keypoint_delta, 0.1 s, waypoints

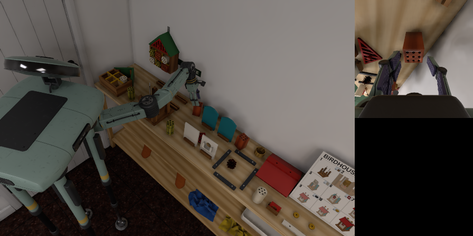R 193 1066 1162, 33 93 -13, 35 1 94, 62. Base. Camera 1187, 4 73 68, 100 -6 0

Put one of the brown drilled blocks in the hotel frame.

R508520496499500501499500501 B500500500
